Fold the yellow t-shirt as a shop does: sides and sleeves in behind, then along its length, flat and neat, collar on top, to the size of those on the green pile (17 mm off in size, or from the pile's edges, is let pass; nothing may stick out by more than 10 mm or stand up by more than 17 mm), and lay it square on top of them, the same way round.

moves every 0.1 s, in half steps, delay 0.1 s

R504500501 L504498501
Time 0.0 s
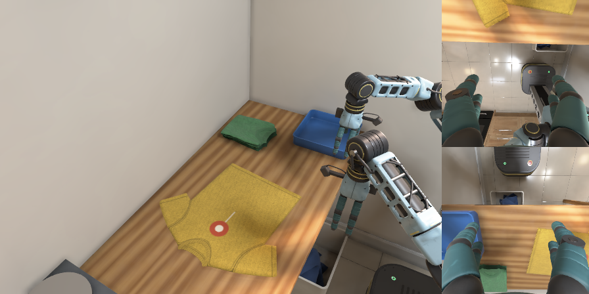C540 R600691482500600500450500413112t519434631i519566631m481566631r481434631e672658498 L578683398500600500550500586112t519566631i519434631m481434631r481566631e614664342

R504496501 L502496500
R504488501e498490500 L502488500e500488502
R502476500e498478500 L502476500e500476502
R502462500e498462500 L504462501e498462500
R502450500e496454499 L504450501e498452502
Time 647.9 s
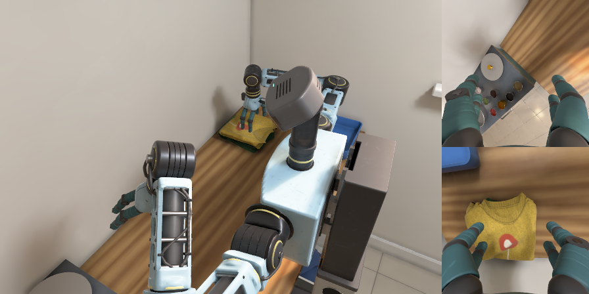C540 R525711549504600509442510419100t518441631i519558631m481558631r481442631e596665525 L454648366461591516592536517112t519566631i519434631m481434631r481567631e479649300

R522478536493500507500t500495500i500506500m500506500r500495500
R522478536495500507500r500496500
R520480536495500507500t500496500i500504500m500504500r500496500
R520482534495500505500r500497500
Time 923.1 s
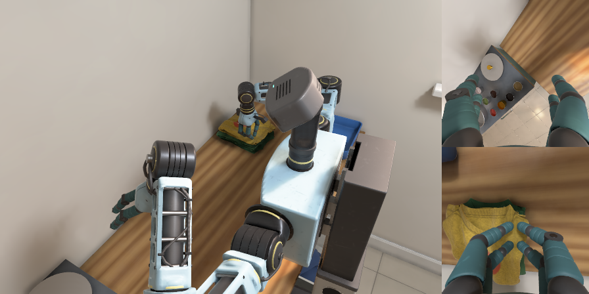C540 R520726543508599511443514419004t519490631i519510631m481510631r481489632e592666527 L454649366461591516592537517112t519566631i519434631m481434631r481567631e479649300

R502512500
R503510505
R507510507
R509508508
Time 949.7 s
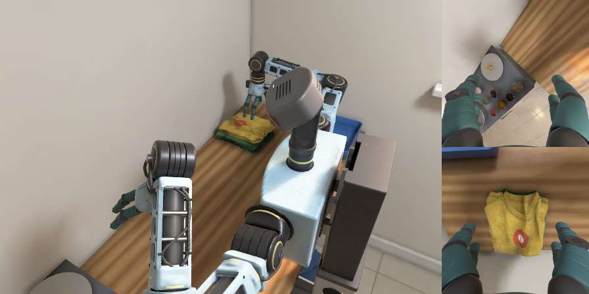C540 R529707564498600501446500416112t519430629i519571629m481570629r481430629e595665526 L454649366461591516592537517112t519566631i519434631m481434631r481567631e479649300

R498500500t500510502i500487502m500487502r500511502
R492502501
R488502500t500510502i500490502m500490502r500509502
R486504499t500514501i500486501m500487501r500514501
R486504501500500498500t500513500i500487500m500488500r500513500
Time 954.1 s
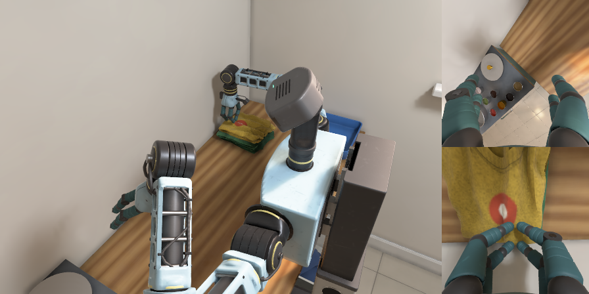C540 R501724571500600500447500415003t519490631i519510631m481510631r481490631e567669532 L454649366461591516592537517112t519566631i519434631m481434631r481567631e479649300

R500510498
R500510498
R502510498
R502510498
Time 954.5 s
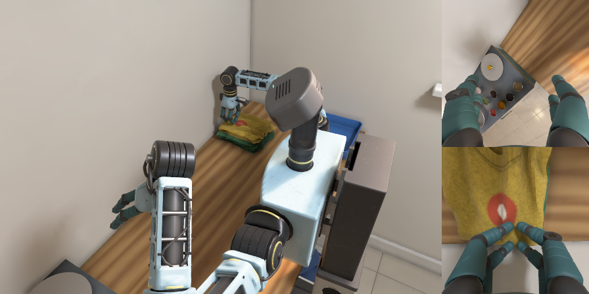C540 R501726571500600500447500415003t519490631i519510631m481510631r481490631e567669532 L454649366461591516592537517112t519566631i519434631m481434631r481567631e479649300

R502510498
R501510496
R499510496
R497510493
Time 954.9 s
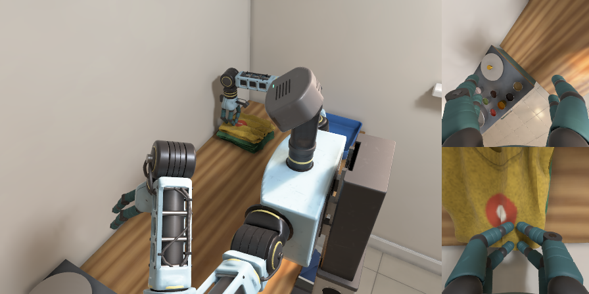C540 R501728571500600500447500415003t519490631i519510631m481510631r481490631e567670532 L454649366461591516592537517112t519566631i519434631m481434631r481567631e479649300

R497508493
R497508491
R499508494
R499510494
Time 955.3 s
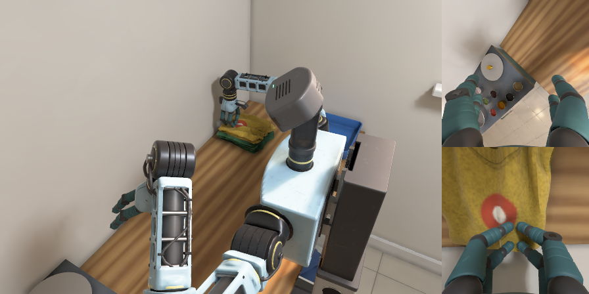C540 R500729570500600500447500415003t519490631i519510631m481510631r481490631e567670532 L454649366461591516592537517112t519566631i519434631m481434631r481567631e479649300

R499510494
hold
R501506496
R500506498
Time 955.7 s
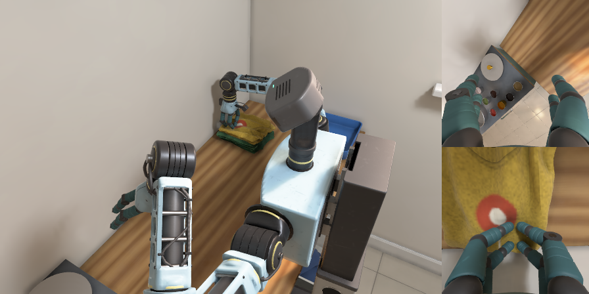C540 R500731569500600500447500415003t519490631i519510631m481510631r481490631e567671532 L454649366461591516592537517112t519566631i519434631m481434631r481567631e479649300

R500506498
R500506498
hold
hold
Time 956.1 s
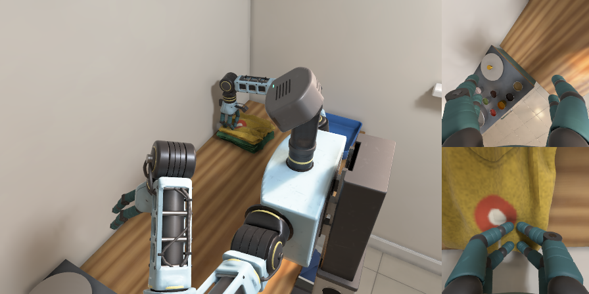C540 R500732569500600500447500415003t519490631i519510631m481510631r481490631e567671532 L454649366461591516592537517112t519566631i519434631m481434631r481567631e479649300

Rm500501500r500499500
Ri500501500
Rm500502501
hold
R502502498
R502504498t500499501
Rr500499501
R500504498i500502501
R500506498
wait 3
Rm500502501
hold
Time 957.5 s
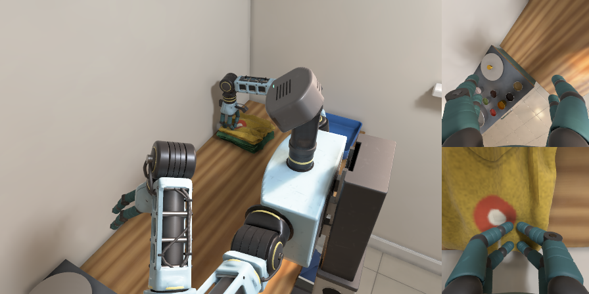C540 R500732569500600501447500415004t519489632i519510631m481510631r481490631e567671532 L454649366461591516592537517112t519566631i519434631m481434631r481567631e479649300

Rt500500499
hold
Rm500503501
Ri500503501
hold
Rt500501500
Rt500501501
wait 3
R502494498m500503501
R502486498r500499500
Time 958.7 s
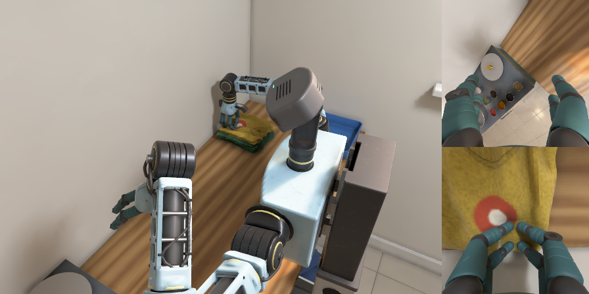C540 R500732569500600501447500415004t519490631i519510631m481510631r481490631e567671532 L454649366461591516592537517112t519566631i519434631m481434631r481567631e479649300

R502476498
R500470498
R500466498t500499500i500499500m500501500
R502468498m500499500r500501500
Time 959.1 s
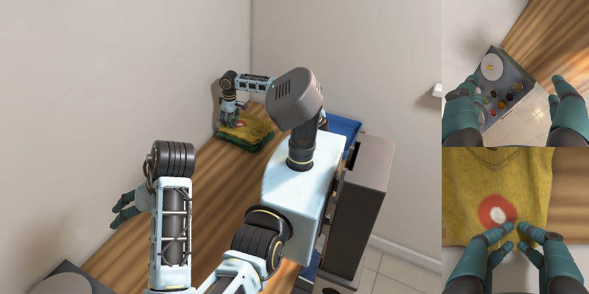C540 R500729569500600500447500415005t519491632i519512632m481512632r481489631e567671532 L454649366461591516592537517112t519566631i519434631m481434631r481567631e479649300

R502470500m500498499r500501500
R502472498
R503474496
R505478493500498498500
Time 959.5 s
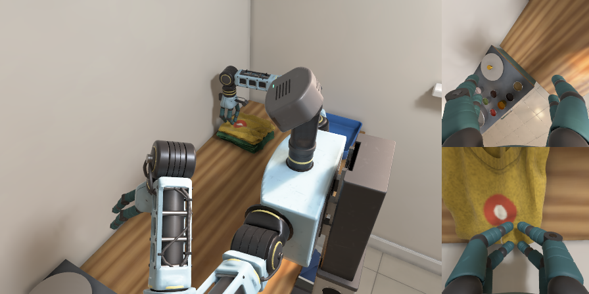C540 R500724569500600500447500415005t519490632i519511631m481511631r481490631e567669532 L454649366461591516592537517112t519566631i519434631m481434631r481567631e479649300

R514480488
R522482482
R529484473
R532486469498500500500
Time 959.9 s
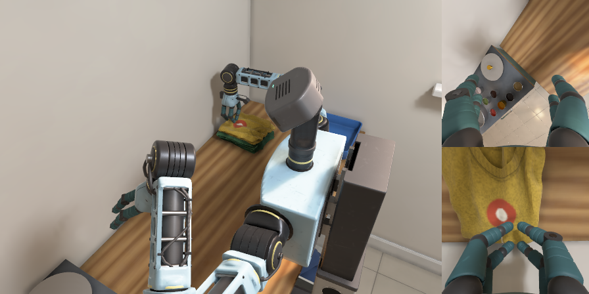C540 R502721567501600501447501415005t519490632i519511631m481510631r481490631e569669532 L454649366461591516592536517112t519566631i519434631m481434631r481567631e479649300

R532490469
R530496471
R529498473
R527500474
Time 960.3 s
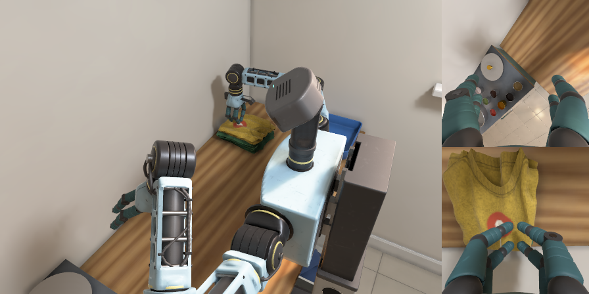C540 R507719562501600500447500415005t519490632i519511631m481510631r481490631e576668531 L454649366461591516592536517112t519566631i519434631m481434631r481567631e479649300

R525502476
R524504478
R524504478
R522504480
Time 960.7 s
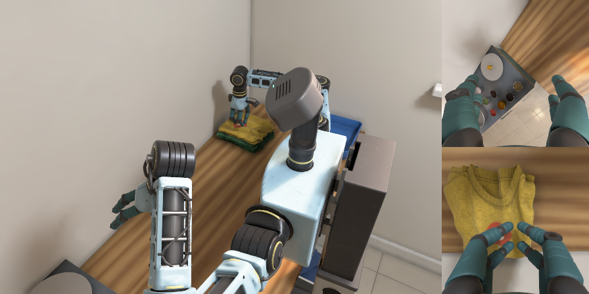C540 R511720558501600500447500415005t519490632i519511631m481510631r481490631e581667530 L454649366461591516592536517112t519566631i519434631m481434631r481567631e479649300

R515504486
hold
hold
hold
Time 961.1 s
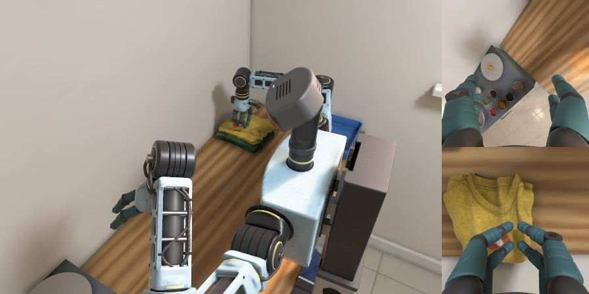C540 R513721556501600500447500415005t519490632i519511631m481510631r481490631e585667529 L454649366461591516592537517112t519566631i519434631m481434631r481567631e479649300

hold
R507496505498500502500
R514494513495500503500
R519492520493500505500
R522492524493500507500
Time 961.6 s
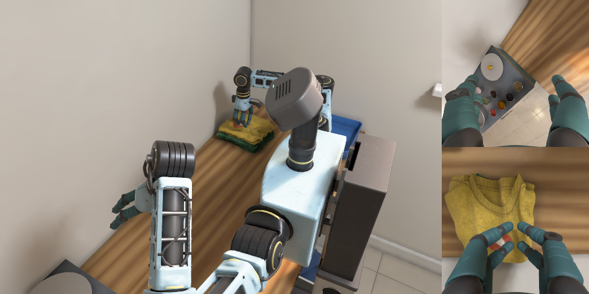C540 R515720557500600498447498415005t519490632i519511631m481510631r481490631e585667529 L454649366461591516592536517112t519566631i519434631m481434631r481567631e479649300

R525492529493500507500
R527492531493500507500
R528492534491500506500
R530494534491500506500
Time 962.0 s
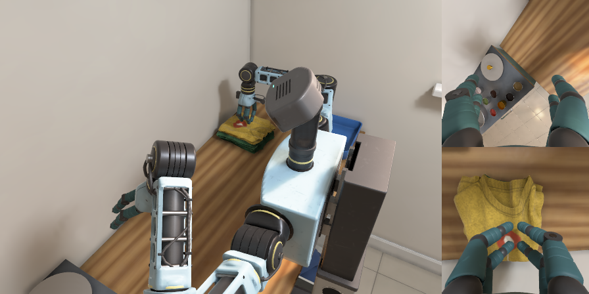C540 R518719562496600493448492415005t519490632i519511631m481510631r481490631e587666529 L454649366461591516592537517112t519566631i519434631m481434631r481567631e479649300

R532496534489500506500
R534498537488500508500
R536498537488500508500
R536498539488500508500
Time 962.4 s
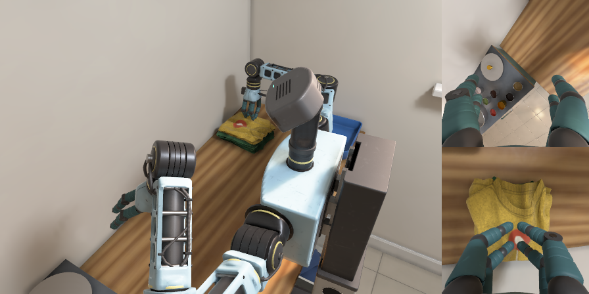C540 R524718568492599486448484416005t519490632i519511631m481510631r481490631e588666528 L454649366461591516592537517112t519566631i519434631m481434631r481567631e479649300

R536500539488500508500
R538502539488500508500
R538506539488500508500
R536508537488500508500
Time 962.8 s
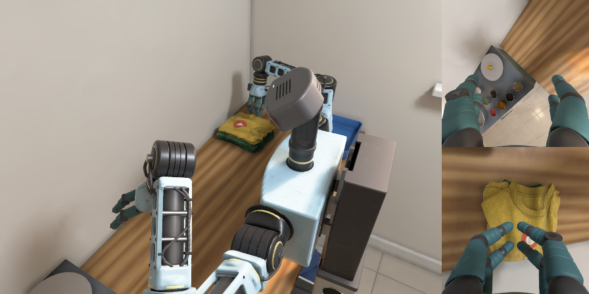C540 R530719575487597479449475418005t519490632i519511631m481510631r481490631e587666529 L454649366461591516592537517112t519566631i519434631m481434631r481567631e479649300

R534510537488500508500
R532512534488500508500
R531514530488502508500
R528516525489500506500
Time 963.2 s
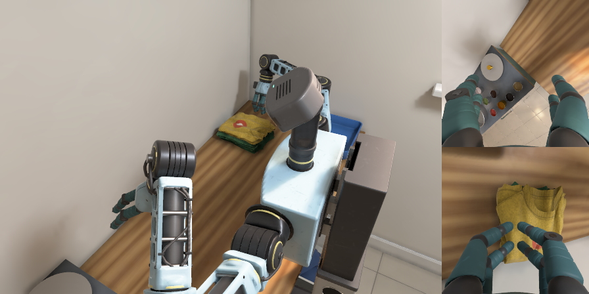C540 R535721582482594471451466420005t519490632i519511631m481510631r481490631e582668530 L454649366461591516592537517112t519566631i519434631m481434631r481567631e479649300

R525518521491500504500e457504511
R521520518493500505500
R518520515495500503500
R514520511495500503500
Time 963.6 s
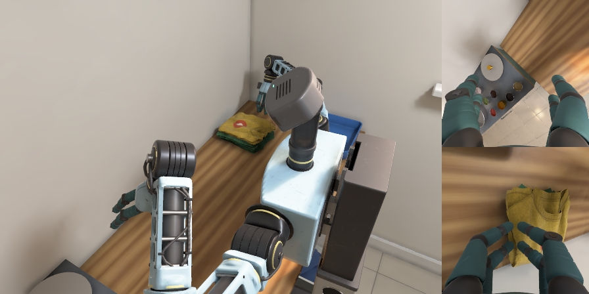C540 R539724585478591466452459422005t519490632i519511631m481510631r481490631e575669531 L454649367461591516592537517112t519566631i519434631m481434631r481567631e479649300

R509514506
hold
hold
hold
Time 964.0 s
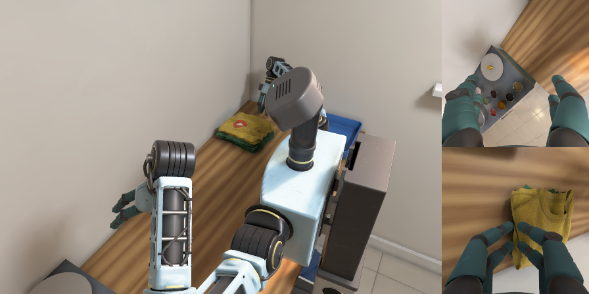C540 R540727587477590464452457423005t519490632i519511631m481510631r481490631e569670532 L454649367461591516592537517112t519566631i519434631m481434631r481567631e479649300

hold
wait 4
R500498500
R502500502502500500500
R503504505502500498500
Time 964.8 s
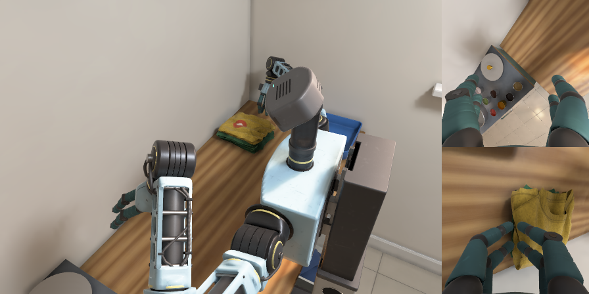C540 R541727587478591464452458423005t519490632i519511631m481510631r481490631e569670532 L454649367461591516592537517112t519566631i519434631m481434631r481567631e479649300

R505506507
R507508507504498499500
R505508507505498497500
R505508507505498497500
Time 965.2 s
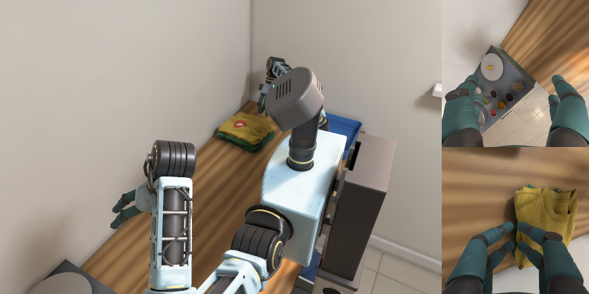C540 R541728588478591465452459422005t519490632i519511631m481510631r481490631e564671532 L454649367461591516592537517112t519566631i519434631m481434631r481567631e479649300

R503508505505500497500
R504510503
R502512500502500498500
R502512500
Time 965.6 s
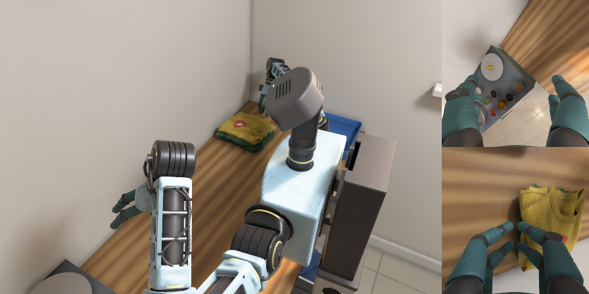C540 R542729589480592467452461421005t519490632i519511631m481510631r481490631e561672532 L454649366461591516592537517112t519566631i519434631m481434631r481567631e479649300

R500512498e504506499
R500512498
R501514496
R500512498
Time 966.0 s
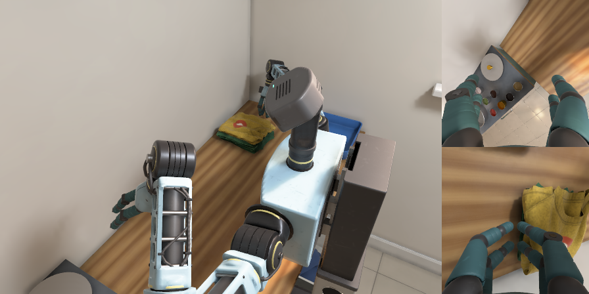C540 R542732590480593468452462421005t519490632i519511631m481510631r481490631e561673532 L454649367461591516592536517112t519566631i519434631m481434631r481567631e479649300

R500512498
R499508496
R499508496e512500500
R497506493e529500499
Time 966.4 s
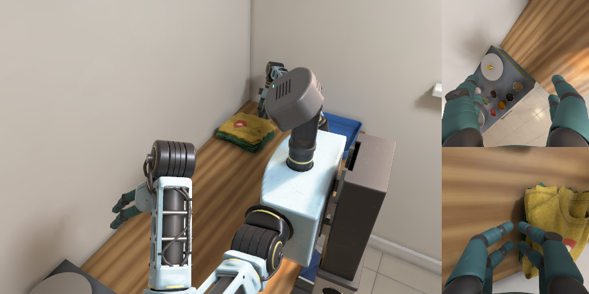C540 R541734589480593468452462421005t519490632i519511631m481510631r481490631e559674531 L454649367461591516592537517112t519566631i519434631m481434631r481567631e479649300

R497506491
R497502491
R497498491
R496498491
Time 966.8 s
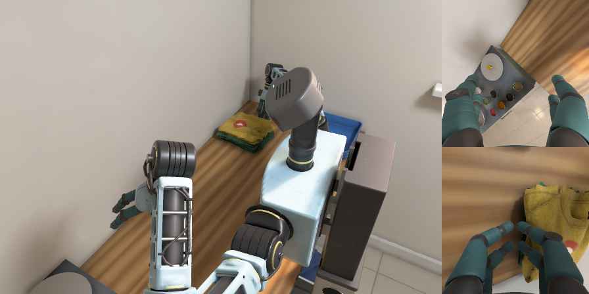C540 R541736589480593468452462421005t519490632i519511631m481510631r481490631e564674532 L454649367461591516592537517112t519566631i519434631m481434631r481567631e479649300

R496498489
R498498489
R497498491
R497498491
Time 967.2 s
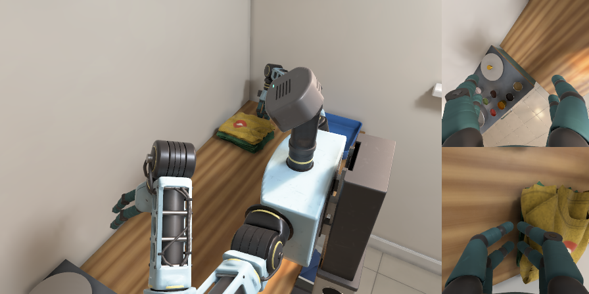C540 R540736587480593468452462421005t519490632i519511631m481510631r481490631e569673532 L454649367461591516592537517112t519566631i519434631m481434631r481567631e479649300

R497498491
R497496491
R497496491
R497498491
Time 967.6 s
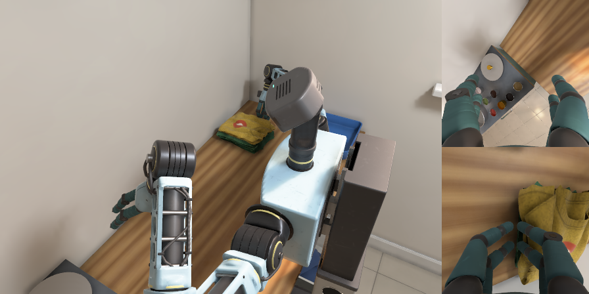C540 R539735586480593468452462421005t519490632i519511631m481510631r481490631e572673531 L454649367461591516592537517112t519566631i519434631m481434631r481567631e479649300

hold
hold
hold
hold
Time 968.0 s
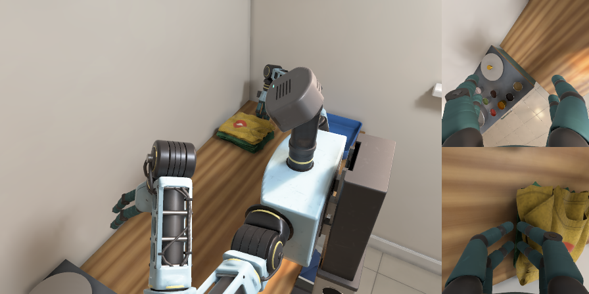C540 R539735586480593468452462421005t519490632i519510631m481510631r481490631e573672531 L454649367461591516592537517112t519566631i519434631m481434631r481567631e479649300

R502496498
R502494500i500500499
R504492503
R504492503
R504490503
R502488500i500500501
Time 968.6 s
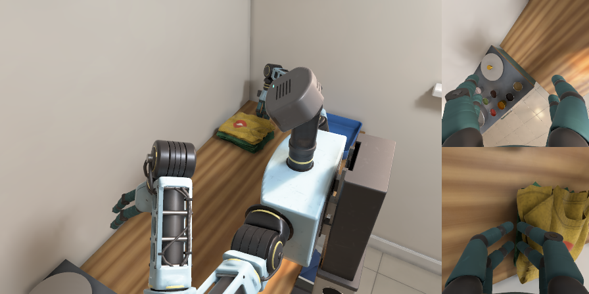C540 R539735586480593468452462421004t519490632i519510631m481510631r481490631e572672531 L454649367461591516592537517112t519566631i519434631m481434631r481567631e479649300

R502486500504500499500
R500482498507500497500
R500480498507500495500
R498476498507500495500
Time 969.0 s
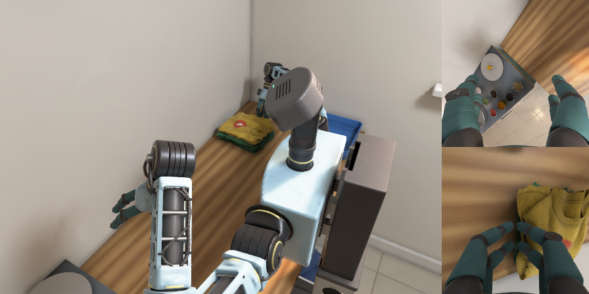C540 R540733587481593469452464420005t519490632i519510631m481510631r481490631e574671531 L454649367461591516592537517112t519566631i519434631m481434631r481567631e479649300

R498476498507500495500
R496476497509502496500
R496478497509502496500
R494478497509500496500
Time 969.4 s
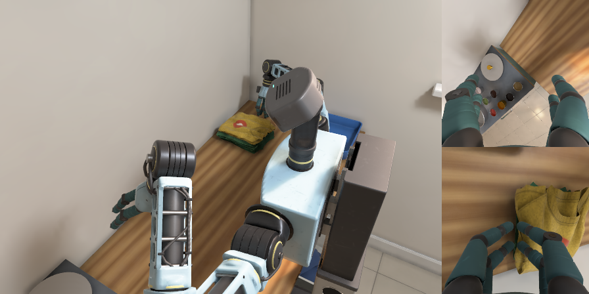C540 R539729587484595473450469419004t519490632i519510631m481510631r481490631e578670531 L454649367461591516592537517112t519566631i519434631m481434631r481567631e479649300

R493480495509500494500
R489482492511500494500
R486484489511500494500
R484484489511500494500
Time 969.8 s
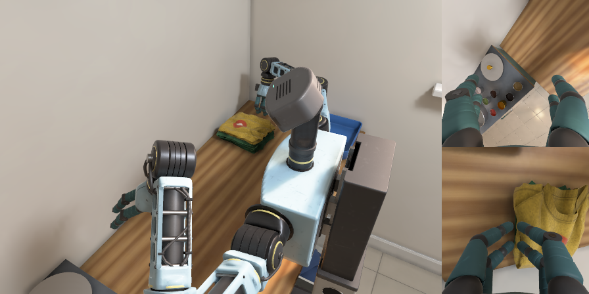C540 R538726586487597479449475417004t519490632i519510631m481510631r481490631e581668530 L454649367461591516592537517112t519566631i519434631m481434631r481567631e479649300

R480486488509500494500
R480488488509500496500
R478490486509500496500
R480490486509500496500
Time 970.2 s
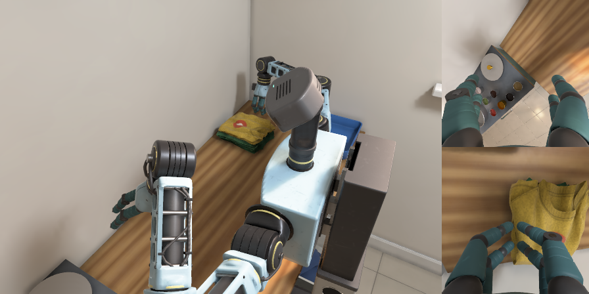C540 R535724585491598485448482416004t519490632i519510631m481510631r481490631e583667530 L454649366461591516592537517112t519566631i519434631m481434631r481567631e479649300

hold
hold
hold
hold
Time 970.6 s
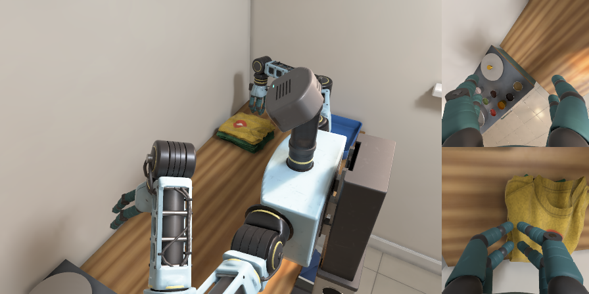C540 R532723584493599489448487416004t519490632i519510631m481510631r481490631e584667530 L454649366461591516592537517112t519566631i519434631m481434631r481567631e479649300

hold
R500502498
R500508498
R500510498
R500512498
